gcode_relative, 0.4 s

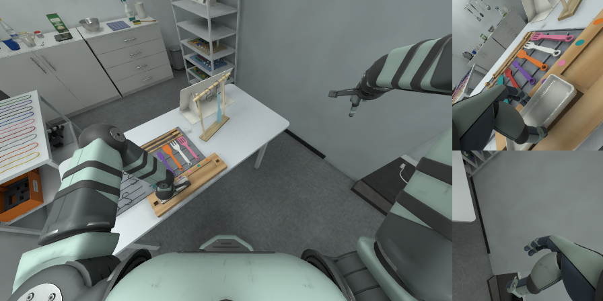R 562 -449 458, 2 -31 -95, 87 -46 16, 61, tips 12 3 105, 20 76 105, 6 76 105, -8 34 55. L 411 273 54, -3 -9 -100, -78 -62 8, 51, tips 14 -8 104, 20 -71 105, 6 -71 105, -8 -36 47. Base. Head 0 55. Camera 127 0 807, 57 0 -82, 0 -100 0

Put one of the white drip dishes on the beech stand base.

T1 G91 G1 X0.0 Y-0.4 Z-0.2 A0.0 B0.0 C0.0 S61.2
T2 G91 G1 X-0.7 Y-3.8 Z-6.3 A4.7 B-1.9 C-0.1 S36.2
